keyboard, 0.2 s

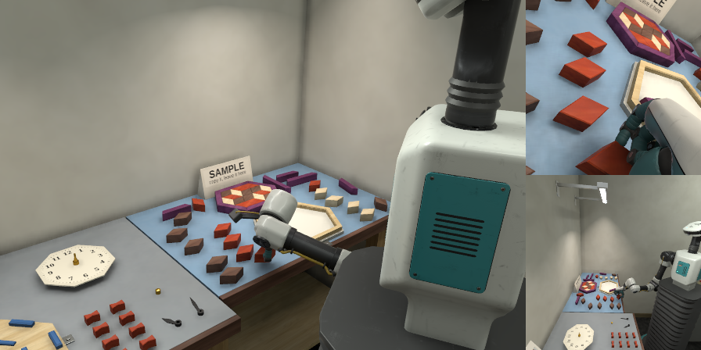R 20 693 1070, 0 100 0, -12 0 99, 19, tips 17 22 106, 17 69 107, 6 44 70, -10 40 62, -21 39 56. Base. Camera 730, 1 39 92, 100 -2 0

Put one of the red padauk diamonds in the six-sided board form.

> d7 r18 w9 e2 x15 middle 0 0 -2 ring 0 0 -1 little 0 0 -1
